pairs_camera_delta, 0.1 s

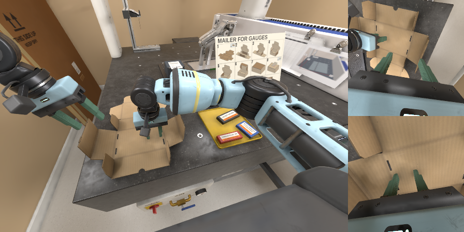R -82 77 478, 0 69 72, -97 17 -17, 40. L -258 14 350, 30 62 73, -93 37 6, 70. Base. Head -14 46. Camera 397, 0 -70 -72

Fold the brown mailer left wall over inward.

R: position x=+0 y=+5 z=+5 rotation rx=-0.2 ry=+0.1 rz=+0.0 grip=+1 | L: position x=-1 y=+0 z=+1 | base forward=+0 left=+0 turn_left=+0.0 | head pan=-0.1 tilt=-0.1
